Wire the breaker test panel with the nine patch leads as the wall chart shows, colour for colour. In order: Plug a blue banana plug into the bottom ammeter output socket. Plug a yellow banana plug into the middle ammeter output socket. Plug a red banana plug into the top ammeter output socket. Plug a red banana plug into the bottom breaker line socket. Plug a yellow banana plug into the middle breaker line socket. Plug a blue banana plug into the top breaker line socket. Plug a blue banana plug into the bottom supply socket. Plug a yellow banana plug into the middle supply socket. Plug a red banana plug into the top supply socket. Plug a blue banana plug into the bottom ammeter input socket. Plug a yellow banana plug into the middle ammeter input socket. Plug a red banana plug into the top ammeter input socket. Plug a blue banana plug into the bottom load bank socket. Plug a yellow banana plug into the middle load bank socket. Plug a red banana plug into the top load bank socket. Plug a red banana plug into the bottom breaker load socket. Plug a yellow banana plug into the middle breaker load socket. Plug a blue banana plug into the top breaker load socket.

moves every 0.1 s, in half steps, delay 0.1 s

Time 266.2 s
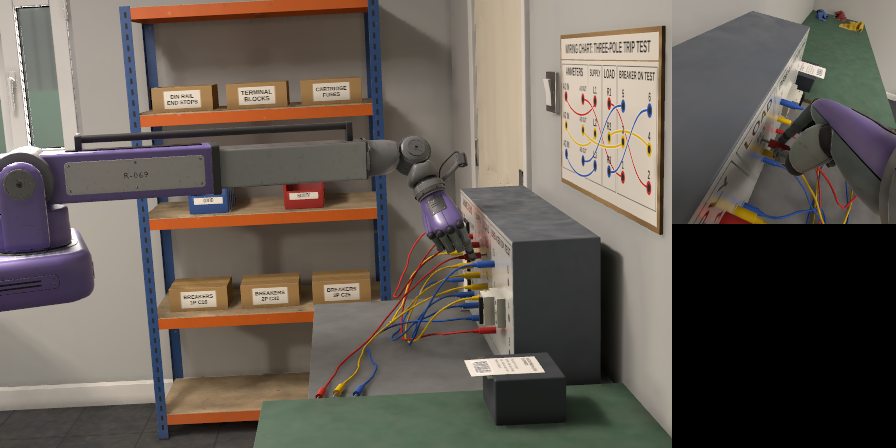C511 R564598693544588516500518402000t514539622i516559622m507533570r492529564l483531557e515550708

R516500501
R516500501
R521500502
R519502503
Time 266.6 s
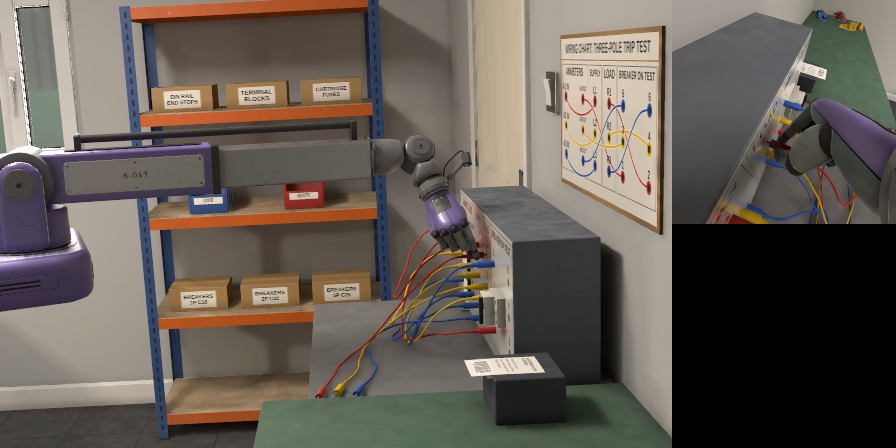C511 R566598693544589515499517402000t512539621i516560622m507533570r492529564l483531556e517550708

hold
Rt511530484
hold
R511506502
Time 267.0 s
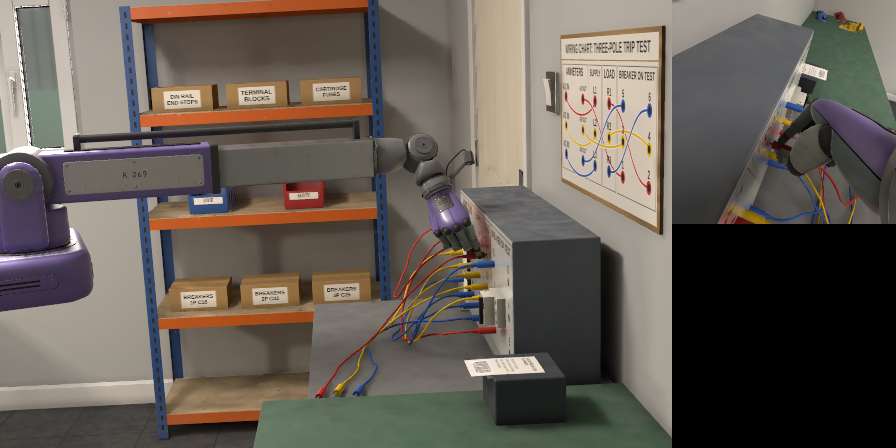C511 R567597693544588515499517402000t510540621i516559622m507533570r492529564l483531556e518550708

Rt512530484i506469486
R504506501
R497504501t513530484
R496504499
R494504501
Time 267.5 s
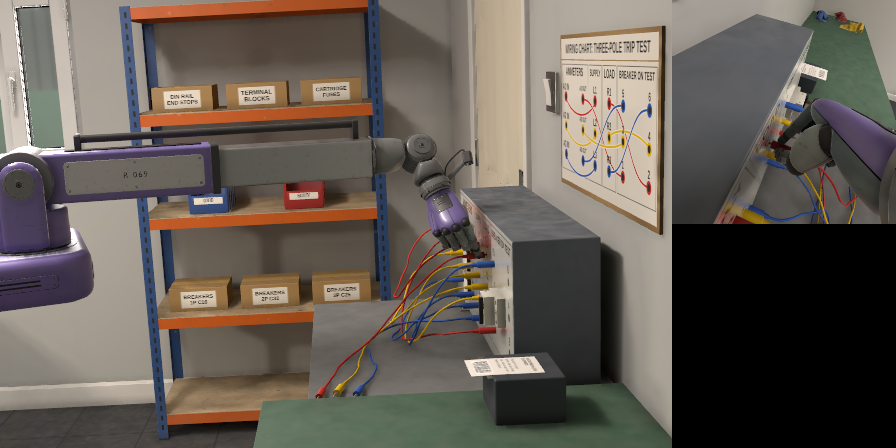C511 R566597693544588515500517402000t513539621i517559622m507533570r492529564l483531556e516550708

R494504501
hold
R498504499
R500504500
hold
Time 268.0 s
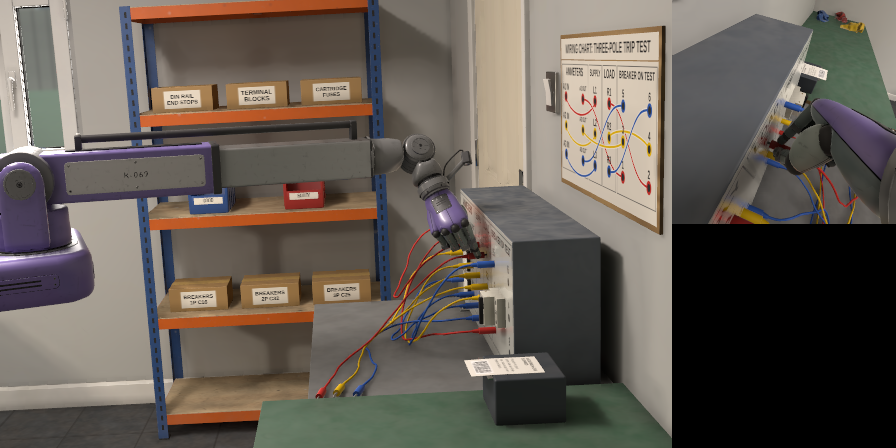C511 R566598693544588516500517402000t514539622i517558622m507533570r492529564l483531556e516550708

hold
Rt504516493i502484494r500500499
Rt499500500i500501500r500500499l500500499
Rt500499500r499500500l499500500
Rr499500500l500500501
Rt501500500i500499500r500500501l501500501
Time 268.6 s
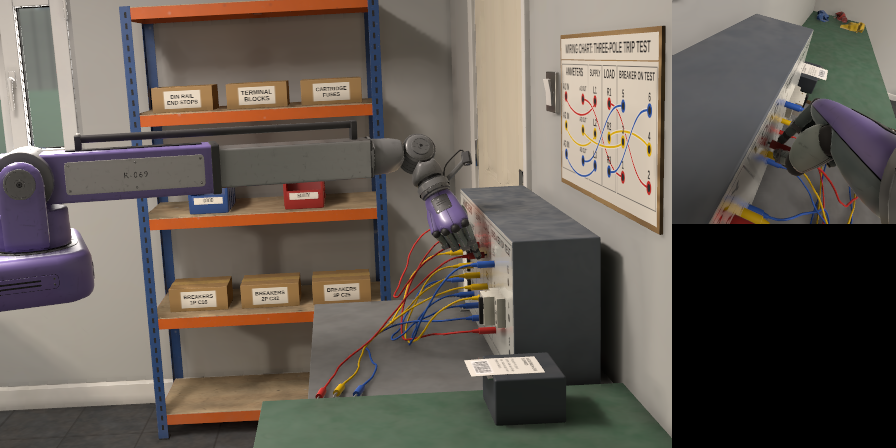C511 R566598694544588516500517402000t514537622i517561622m507533570r492528564l482531556e516550708

Rt501500500i500499500r501500500l501500500
Rt500496499i499503500m500500501l501500501
Rt501489499i499508501m500501508r500500504l500499505
Ri498509501m500501506r499502509l500501509
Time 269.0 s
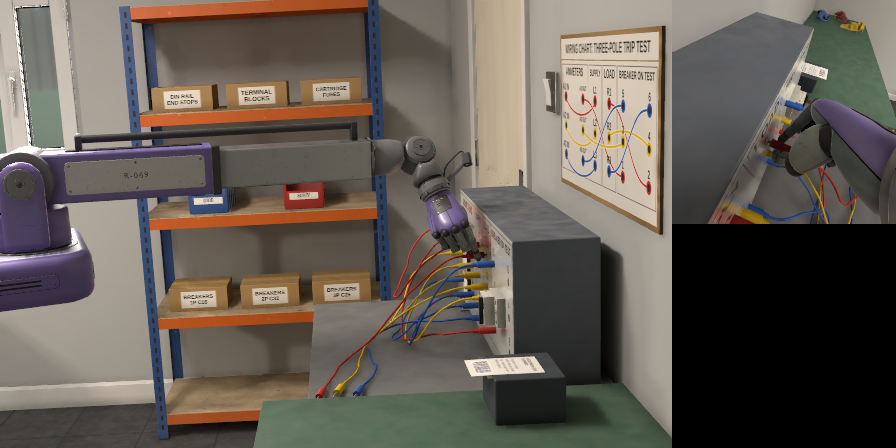C511 R566598694544588516500517402000t514535622i516564622m507533571r493528565l483531557e516550708

Rt500494500i499504500m500502510r499502508l500501507
Rt500499501i500499500m500502506r499501505
Rm500502505r500501503l500500505
Rm499501503r500501503
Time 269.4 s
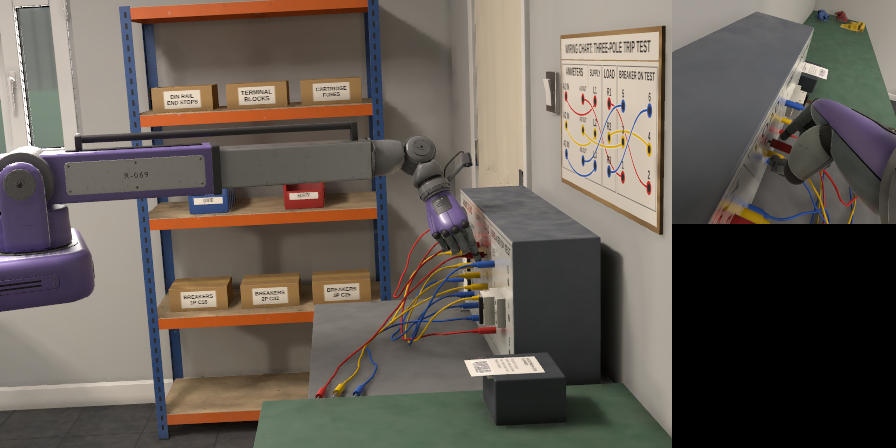C511 R566598694544588516500517402010t515527622i515569623m507535581r491530574l483531565e516550708

Rm499501505r500501503l500500504
hold
Rl500501502
hold
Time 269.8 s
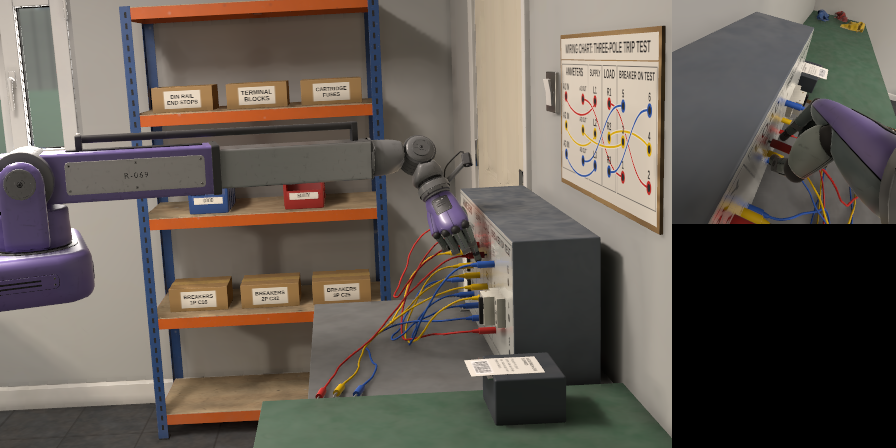C511 R566598694544588516500517402010t515527622i515568623m506536587r492531578l482532570e516550708

hold
R494498498l500501501
R488498497
R486498496
R488498497
